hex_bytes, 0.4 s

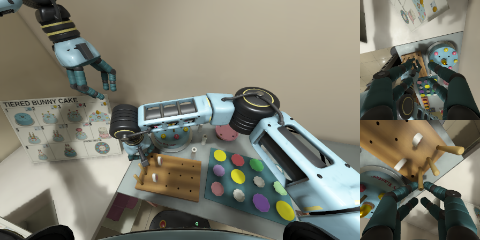R -150 441 222, -9 98 15, -86 0 -51, 8, tips 19 -10 131, 19 14 131, -19 8 131, -19 -11 131. L -235 216 309, 16 98 -8, 45 0 90, 29, tips 19 23 131, 19 -22 131, -19 -22 131, -19 23 131. Base. Camera 579, 0 75 66, 100 0 0

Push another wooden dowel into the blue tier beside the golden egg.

7C87FF6C7800800800F6480080E7FC8007FF7FD8007EA80080080F7F6800800800800800800BD2800800800800800800800800800800800800800800800
